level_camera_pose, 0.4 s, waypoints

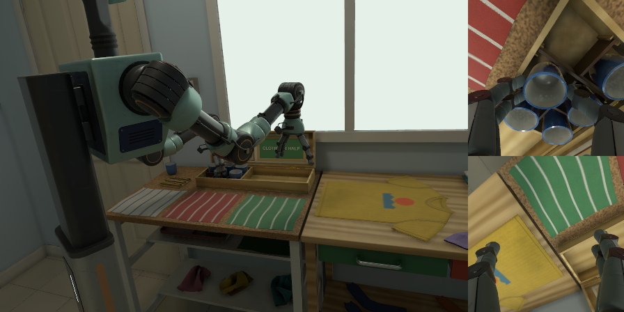R 180 394 1152, 0 100 0, -63 0 78, 126, tips 0 -75 146, 12 74 147, -12 74 147. L -119 523 1449, 8 100 1, -18 0 98, 51, tips 0 35 145, 12 -34 147, -12 -34 147. Base. Camera 599, -3 30 95, 99 10 0
R545598538500600500437500578126t500500500i500500500m500500500 L470631612508600501482500598051t500500500i500500500m500500500 B500500500

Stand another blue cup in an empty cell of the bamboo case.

L470632612508600501482500598037t500484496i500512498m500513498
